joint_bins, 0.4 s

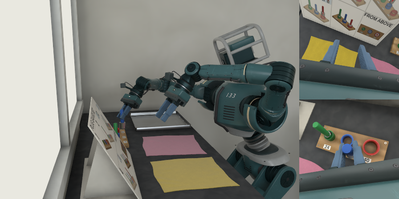R joints 97 58 -84 107 -106 64 35, 568 -223 961, 64 22 -74, 32 -95 0, 17. L joints 145 46 -122 111 -88 66 62, 513 204 1060, 64 0 -77, 0 -100 0, 46. Torso joints 262. Base. Camera 915 1256 1357, -31 -93 -20, -95 32 -1

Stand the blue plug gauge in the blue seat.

128 126 128 129 128 128 127 0 128 128 128 128 128 128 128 106 128 128 128 128
